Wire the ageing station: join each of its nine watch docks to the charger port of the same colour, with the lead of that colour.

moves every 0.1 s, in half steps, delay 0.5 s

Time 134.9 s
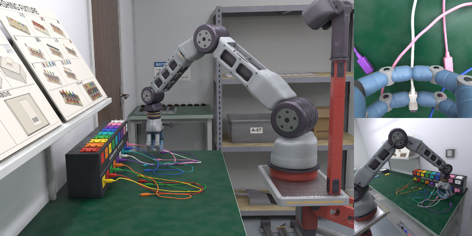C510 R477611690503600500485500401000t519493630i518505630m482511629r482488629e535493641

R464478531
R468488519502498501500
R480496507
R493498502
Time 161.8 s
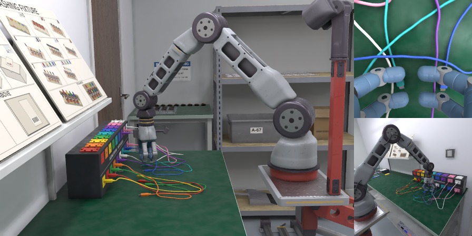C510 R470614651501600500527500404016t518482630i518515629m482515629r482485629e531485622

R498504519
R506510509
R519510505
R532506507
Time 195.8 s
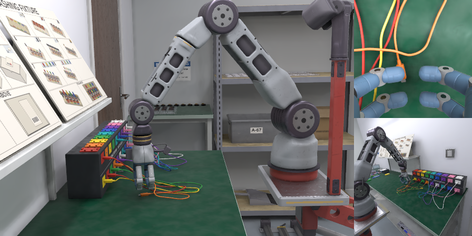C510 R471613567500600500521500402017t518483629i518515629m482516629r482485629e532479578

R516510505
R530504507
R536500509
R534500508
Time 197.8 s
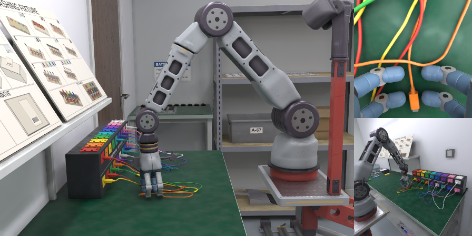C510 R477620573503600498524497403018t518483630i518518631m482518631r482483630e530480581

Rt500504500i500495500m500501500r500499501
Rt500504500i500495500m500501500
Rt500504500i500495500
R501508498t500504500i500495500
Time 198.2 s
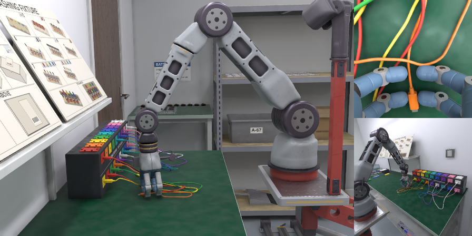C510 R477620574503600497524497403009t518486630i518511631m482513630r482485630e529481581

Ri500495499r500499501
Rt500499500i500499499
Rt500506495i500488492m500489494r500510495
Rt500513491i500479484m500479487r500520489
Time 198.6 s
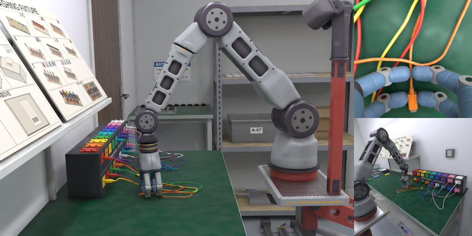C510 R477620573503600497524497403000t518490630i518506631m482512630r482485629e529481581

Rt500518487i500473477m500475481r500525483
hold
hold
hold
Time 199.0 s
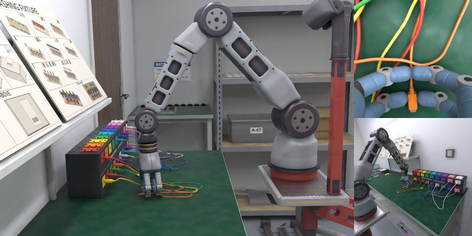C510 R477620573504600497524497403000t518491630i518505631m482512630r482485629e529481581

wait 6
R492490497
R486470495
R486444495500502500500r500525483
R490426497502506501500m500475482
R494408498500512503500
R496398502500518503500i500473477
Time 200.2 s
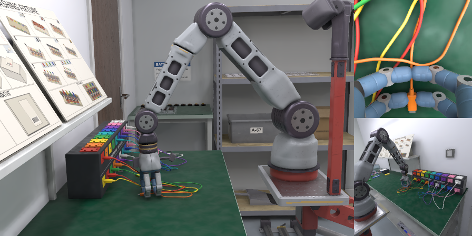C510 R477620573504600497524496403000t518492629i518505630m482510629r482486628e529481581

R492396514502520501500m500475481
R481406528502520501500r500526483
R462438554502518501500t500518487
R447474573502518501500
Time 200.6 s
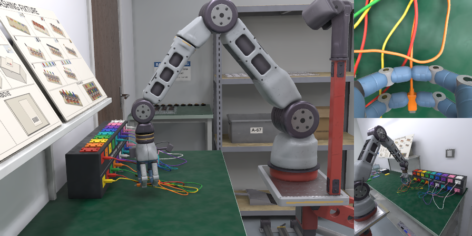C510 R474610573503600498522497403000t518492630i518505630m482510629r482486629e535476582

R444500573502516501500r500526482
R451510561502512501500i500472476m500474480
R461522538
R470528520
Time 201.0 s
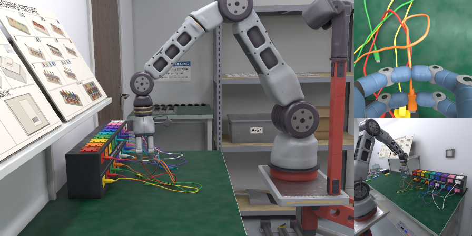C510 R472588575501600498509498400000t518492630i518505630m482510630r482486629e546468584

R484520508t500518486
hold
hold
hold
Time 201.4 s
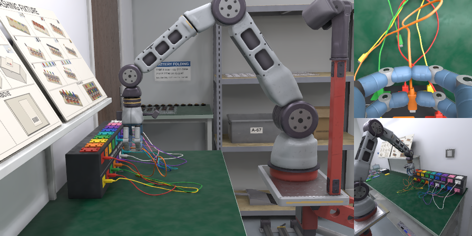C510 R461586590500600499497499400000t518492630i518505631m482510630r482487629e541472590

hold
hold
R484496501
R468494503
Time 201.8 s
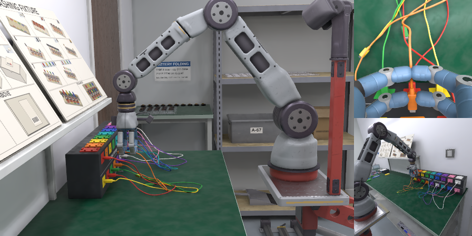C510 R457590593500600499497499400000t518492630i518505631m482510630r482487629e536475591

R465498503
R472504501
R478508499
R483508499
R487502500
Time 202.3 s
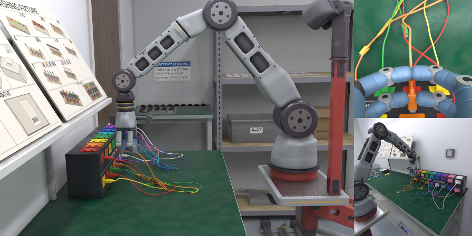C510 R455589593500600499497499400000t518492630i518505631m482510630r482487629e536475591

R489498502
R487498500r500526481
R483498499
R480498500
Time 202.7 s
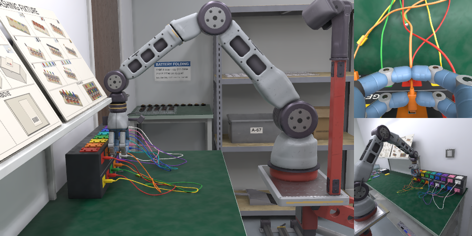C510 R450590593500600499497499400000t518492630i518505631m482510630r482487629e531479591

R480498500m500476482
Rr500525483
hold
hold
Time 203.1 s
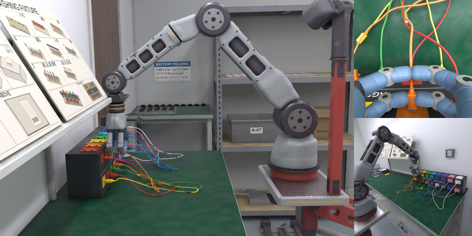C510 R448590594501600499496499400000t518492630i518505631m482509629r482487629e530480592

R493496500t500516488i500475479m500478485r500523485
R498496499t500505494i500491490m500491493r500511493
R500498500t500491499i500510498m500507500r500497500
Rt500486501i500517500m500513502r500491502
Rt500486502i500519502m500514502r500490502
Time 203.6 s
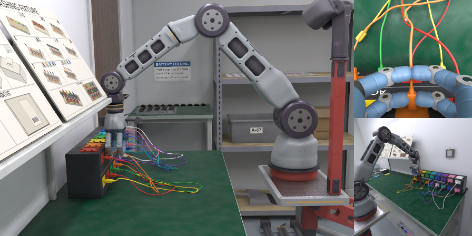C510 R447590594500600499496499400000t518492630i518505631m482509629r482487629e529481592

R500498500t500493501i500511501m500509501
R506486502i500504500m500503500r500498500
R514476505
R525472517500502500500m500499500
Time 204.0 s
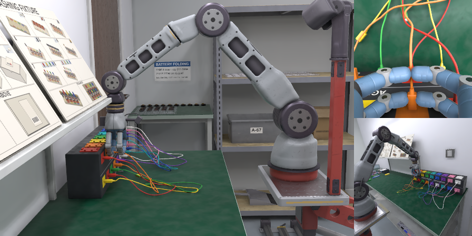C510 R448590594500600499496499400004t518488629i518508628m482512629r482485629e529480592

R531478531500506500500
R536486542500518500500
R533496545501528498500
R532502547501534498500
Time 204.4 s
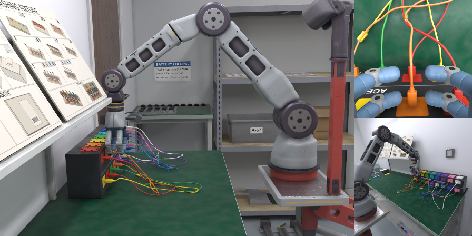C510 R448588594500600499497499400029t518477631i518522630m482523630r482477631e530479592

R531506549500534500500
R531510549500534500500
R530514546500536500500
R527524541501536498500
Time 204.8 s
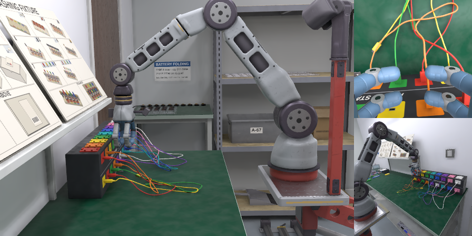C510 R455584601500600499487499401029t518477631i518522630m482522630r482478630e536475594

R522534537501534498500
R515546526500534500500
R512550517500532500500
R506550509500526500500
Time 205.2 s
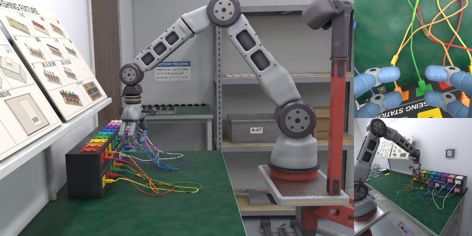C510 R462586611500600499463499407029t518477631i518522630m482522630r482478630e540472598

R502544504500518500500
R500526500
hold
R500500500
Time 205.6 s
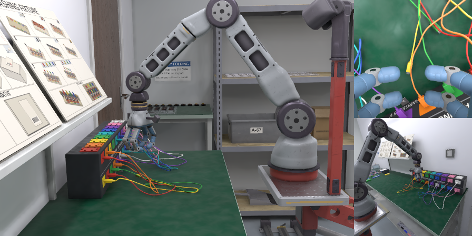C510 R466594618500600500440499420029t518477631i518522630m482522630r482478630e540473602

hold
R502502501t500502500i500499500m500499500r500502500
R509508512500502500500t500501500r500501500
R517518523t500505498i500493497m500493497r500507497
